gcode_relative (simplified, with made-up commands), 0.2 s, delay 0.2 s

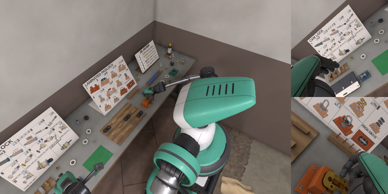R 500 -260 48, 2 -1 -100, 100 0 2, 16, tips 17 25 107, 17 67 109, 6 44 64, -10 42 58, -22 41 52. L 328 498 381, 0 0 -100, -100 0 0, 96, tips 15 12 123, 21 -106 124, 4 -106 125, -13 -107 122, -28 -104 102. Base. Camera 12 469 1127, 37 -52 -77, -82 -57 0

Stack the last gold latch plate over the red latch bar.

T1 G91 G1 X0.0 Y0.4 Z-2.0 A3.8 B-0.1 C0.5 S1.0
